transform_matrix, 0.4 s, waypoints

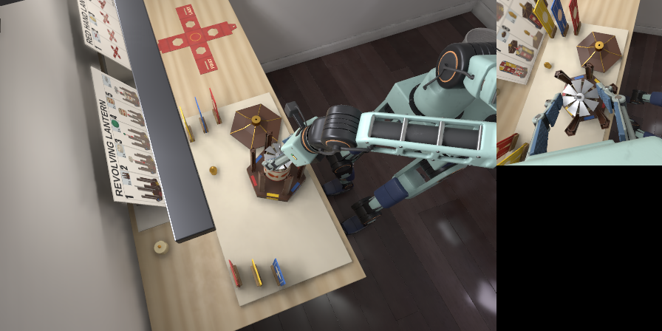R 507 -17 170, 22 -38 -90, -87 -50 0, 79. Base. Camera 692 307 893, -12 -40 -91, -94 34 -3
matrix: 0.447 -0.866 0.225 0.507 -0.777 -0.501 -0.381 -0.017 0.443 -0.004 -0.897 0.170; gripper: 0.079
base: 0.000 0.000 0.000

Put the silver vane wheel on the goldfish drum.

matrix: 0.448 -0.865 0.226 0.507 -0.777 -0.502 -0.381 -0.017 0.443 -0.005 -0.896 0.165; gripper: 0.094
